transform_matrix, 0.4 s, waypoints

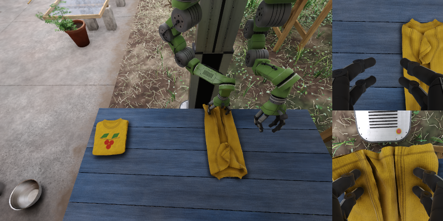R 293 25 818, 0 0 -100, 1 100 0, 89, tips 18 -53 147, 18 52 147, -18 54 148, -18 -53 147. L 506 196 1001, 37 0 -93, 0 -100 0, 41, tips 19 28 146, 18 -28 147, -18 -28 146, -18 28 146. Base. Camera 905 -229 1750, -55 -8 -83, -5 100 -6
right matrix: -1.000 0.010 0.003 0.293 0.010 1.000 0.004 0.025 -0.003 0.004 -1.000 0.818; gripper: 0.089; thumb: 0.018 -0.053 0.147; index: 0.018 0.052 0.147; middle: -0.018 0.054 0.148; ring: -0.018 -0.053 0.147
left matrix: 0.928 -0.002 0.373 0.506 -0.003 -1.000 0.002 0.196 0.373 -0.003 -0.928 1.001; gripper: 0.041; thumb: 0.019 0.028 0.146; index: 0.018 -0.028 0.147; middle: -0.018 -0.028 0.146; ring: -0.018 0.028 0.146
base: 0.000 0.000 0.000

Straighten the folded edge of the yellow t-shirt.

right matrix: -1.000 0.019 -0.004 0.294 0.019 1.000 -0.003 0.025 0.003 -0.003 -1.000 0.843; gripper: 0.006; thumb: 0.018 -0.015 0.141; index: 0.018 0.003 0.136; middle: -0.018 0.003 0.136; ring: -0.018 -0.003 0.136
left matrix: 0.932 -0.075 0.354 0.512 -0.071 -0.997 -0.024 0.196 0.354 -0.003 -0.935 1.000; gripper: 0.048; thumb: 0.019 0.032 0.146; index: 0.018 -0.032 0.147; middle: -0.018 -0.031 0.146; ring: -0.018 0.031 0.146
base: 0.001 0.000 0.000
